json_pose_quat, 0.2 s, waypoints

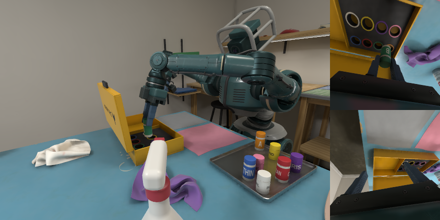R 466 -185 167, 46 21 -86, -43 90 0, 100. L 624 118 130, 33 3 -94, -7 100 0, 28. Base. Camera 792 669 338, -38 -88 -29, -91 41 -6
{"right": {"position": [0.466, -0.185, 0.167], "rotation": [0.254, -0.212, 0.942, 0.055], "gripper": 0.100}, "left": {"position": [0.624, 0.118, 0.130], "rotation": [0.168, -0.033, 0.985, 0.007], "gripper": 0.028}, "base": [0.000, 0.000, 0.000]}

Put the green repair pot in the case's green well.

{"right": {"rotation": [0.254, -0.212, 0.942, 0.056]}, "left": {"position": [0.649, 0.099, 0.124], "rotation": [0.173, -0.033, 0.984, 0.007], "gripper": 0.023}}
